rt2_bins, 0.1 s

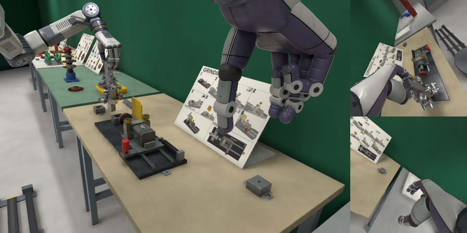R 501 -327 366, 0 0 -100, 98 17 0, 71, tips 15 4 124, 23 90 126, 6 90 125, -10 41 66, -22 39 59. L 401 500 271, 0 0 -100, -54 84 0, 19, tips 15 -30 124, 24 -64 125, 7 -64 125, -10 -42 56, -22 -42 51. Base. Camera 328 -535 466, 32 87 -38, 94 -33 4

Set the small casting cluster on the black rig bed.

0 128 128 128 128 128 128 66 128 128 128 128 128 128 128 128 128 128 128 128 128 128 128 132 124 133 128 128 115 245 128 128 128 128 128 128 128 128 128 128 128 128 128 128 128 128 128 128
